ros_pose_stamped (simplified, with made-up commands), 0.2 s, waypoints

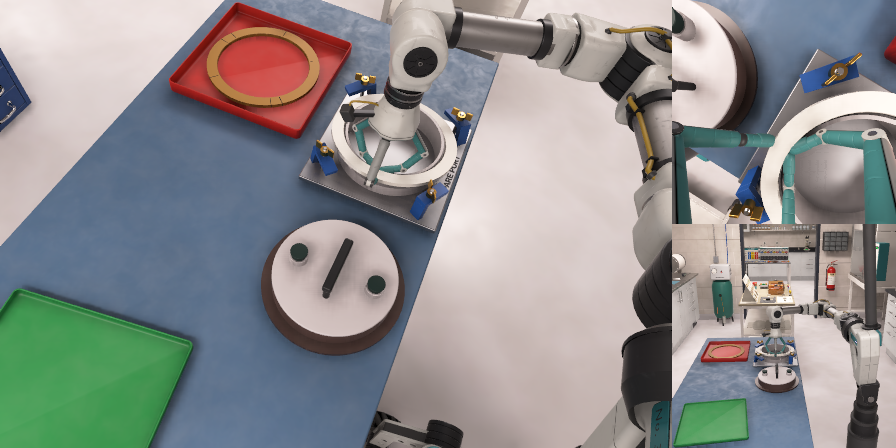R 461 -394 42, 1 13 -99, 1 -99 -13, 16, tips 0 -18 164, 5 11 163, -6 11 163. Base. Camera 391 167 794, 11 -51 -85, -92 -38 10
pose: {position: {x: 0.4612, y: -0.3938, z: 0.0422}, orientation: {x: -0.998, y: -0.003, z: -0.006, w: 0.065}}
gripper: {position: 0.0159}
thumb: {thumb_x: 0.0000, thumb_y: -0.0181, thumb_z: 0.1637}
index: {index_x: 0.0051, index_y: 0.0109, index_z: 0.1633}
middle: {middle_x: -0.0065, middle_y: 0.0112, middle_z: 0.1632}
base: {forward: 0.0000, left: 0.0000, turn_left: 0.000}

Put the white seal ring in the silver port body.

pose: {position: {x: 0.4612, y: -0.3908, z: 0.0392}, orientation: {x: -0.998, y: -0.004, z: -0.005, w: 0.060}}
gripper: {position: 0.0007}
thumb: {thumb_x: 0.0000, thumb_y: -0.0003, thumb_z: 0.1547}
index: {index_x: -0.0046, index_y: -0.0028, index_z: 0.1541}
middle: {middle_x: 0.0032, middle_y: -0.0024, middle_z: 0.1547}
base: {forward: 0.0000, left: -0.0001, turn_left: 0.000}
